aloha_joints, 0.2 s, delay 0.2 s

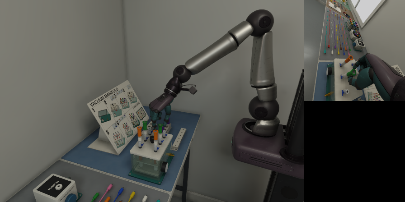R joints 8 13 34 113 34 28 -65, 435 251 220, 3 3 -100, 48 88 4, 18, tips 15 24 124, 15 70 126, 6 44 69, -10 41 61, -22 40 57. Torso joints 721. Base. Camera 112 912 643, 44 -81 -39, -88 -48 -1
[0.140, 0.225, 0.601, 1.979, 0.599, 0.485, -1.130, 0.19, 0.015, 0.024, 0.124, 0.015, 0.070, 0.126, 0.006, 0.044, 0.069, -0.010, 0.041, 0.061, -0.022, 0.040, 0.057, 0.721, 0.000, 0.000, 0.000]

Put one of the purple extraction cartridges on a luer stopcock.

[0.224, 0.190, 0.559, 1.906, 0.600, 0.649, -1.180, 0.18, 0.015, 0.024, 0.124, 0.015, 0.069, 0.126, 0.006, 0.043, 0.073, -0.010, 0.040, 0.065, -0.022, 0.040, 0.059, 0.721, 0.000, 0.000, 0.000]
